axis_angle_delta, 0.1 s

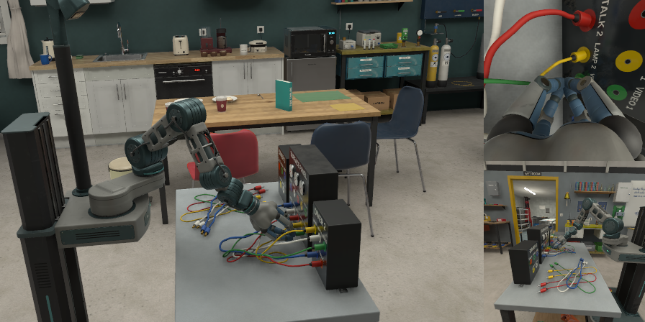R 645 -97 58, 74 4 -67, 50 -70 52, 0, tips 0 -8 159, 9 0 160, 0 8 159, -12 0 160. Base. Camera 348 -1524 862, 9 93 -35, 99 -11 -3

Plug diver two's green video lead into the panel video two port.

position: 2.4 0.2 0.4; rotation: -0.16 -0.33 -0.93 6.3; thumb: 0.0 3.7 -2.9; index: -5.1 0.0 -4.8; middle: 0.0 -4.9 -4.7; ring: 5.1 0.0 -4.8
base: 0.0 0.0 0.0
